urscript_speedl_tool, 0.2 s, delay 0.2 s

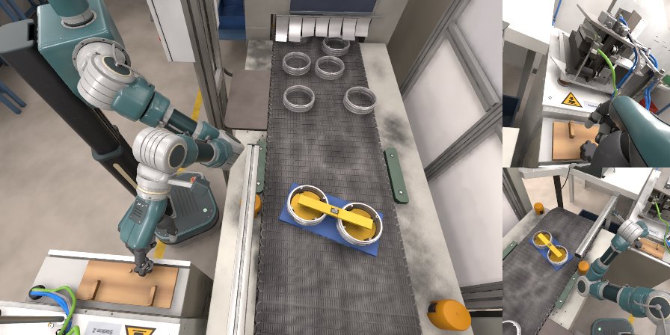R -205 541 121, 4 97 -22, -51 -17 -84, 35, tips 15 12 124, 16 82 125, 6 43 74, -10 40 66, -22 39 59. Base. Camera 1660, -2 86 51, 100 3 0

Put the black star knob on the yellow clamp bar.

speedl(in_tool([-0.069, 0.056, 0.071, 0.29, -0.22, -0.01]), a=5)
rq_move(160)
set_thumb([0.000, 0.000, 0.000])
set_index([0.000, 0.000, 0.000])
set_middle([0.000, 0.000, 0.000])
set_ring([0.000, 0.000, 0.000])
set_little([0.000, 0.000, 0.000])
set_base([0.000, 0.000, 0.00])
